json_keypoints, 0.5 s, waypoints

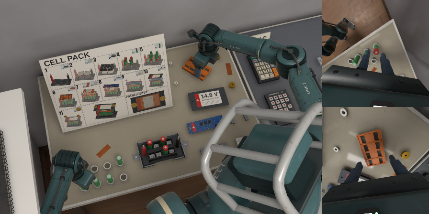R 591 -220 840, 0 0 -100, 46 -89 0, 78. L 364 375 893, 0 0 -100, 84 55 -1, 30. Base. Camera -48 318 2144, 38 -21 -90, -46 -89 2
{"right": {"points": [591.8, -219.7, 960.1, 568.9, -176.3, 840.2, 613.6, -263.5, 840.1]}, "left": {"points": [364.6, 375.2, 1012.9, 385.2, 388.6, 892.8, 343.1, 361.1, 893.1]}, "base": [0.0, 0.0, 0.000]}

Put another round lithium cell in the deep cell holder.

{"left": {"points": [368.0, 376.6, 980.4, 388.5, 390.0, 860.2, 346.4, 362.4, 860.5]}, "base": [-0.2, 0.0, 0.000]}
